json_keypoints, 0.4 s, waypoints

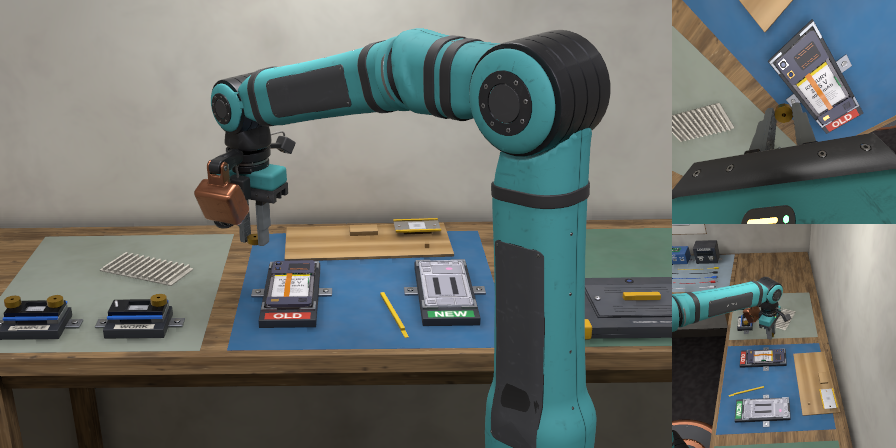R 611 137 94, 0 -1 -100, -82 -57 0, 24. Camera -651 640 696, 81 -42 -40, -47 -88 -2
{"arm": {"points": [610.6, 137.9, 214.2, 628.7, 149.3, 94.1, 592.9, 124.2, 94.3]}}

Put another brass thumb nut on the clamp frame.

{"arm": {"points": [606.2, 274.7, 213.0, 609.3, 293.1, 92.9, 602.1, 255.0, 93.1]}}
